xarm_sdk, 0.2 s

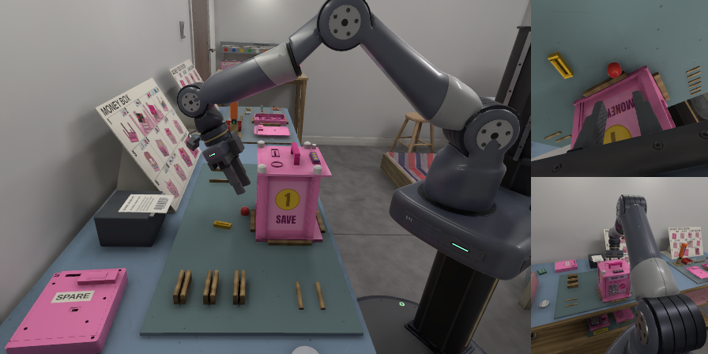R 467 -297 88, -33 34 -88, -71 -70 0, 36. Base. Camera 797 305 443, -49 -75 -44, -84 53 4
arm.set_servo_cartesian([467.4, -297.1, 88.4, 180.0, 28.5, -45.5])
arm.set_gripper_position(276)
base.move(0.0, 0.0, 0.0)

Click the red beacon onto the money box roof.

arm.set_servo_cartesian([467.4, -297.9, 72.6, 180.0, 28.2, -45.6])
base.move(0.0, -0.1, 0.0)
